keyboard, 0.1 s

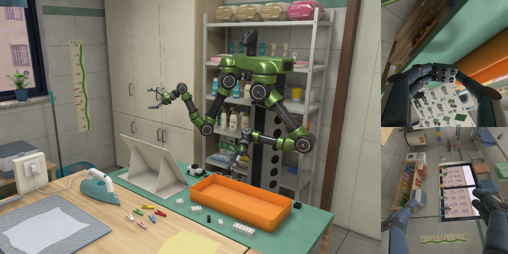R -283 435 2114, -99 0 -11, 0 -100 0, 106, tips 0 -63 146, 12 61 147, -12 61 147. L 237 758 1673, -51 81 -28, 6 -29 -95, 41, tips 0 28 144, 12 -30 147, -12 -30 147. Base. Camera 840, 0 29 96, 100 0 0

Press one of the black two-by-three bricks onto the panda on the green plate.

R> x1 L> x15 B -1 1 -2.0
